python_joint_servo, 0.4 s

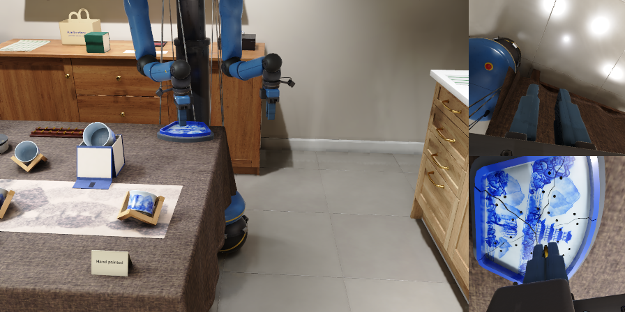R joints -39 10 96 -1 -106 -74, 404 40 841, 0 -1 -100, 92 39 0, 5. L joints 36 -6 117 0 -111 -114, 331 399 858, 0 0 -100, 98 21 0, 22. Torso joints 700. Base. Camera 2149 398 1515, -90 -7 -42, -8 100 0
right.servo_j([-0.674, 0.171, 1.678, -0.010, -1.855, -1.295])
right.gripper.move(0.005)
left.servo_j([0.632, -0.097, 2.043, 0.001, -1.945, -1.989])
left.gripper.move(0.022)
torso.move(0.700)
base.move(0.000, 0.000, 0.000)

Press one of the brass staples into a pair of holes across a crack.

right.servo_j([-0.737, 0.236, 1.568, 0.002, -1.806, -1.411])
right.gripper.move(0.000)
left.servo_j([0.632, -0.097, 2.044, 0.002, -1.946, -1.988])
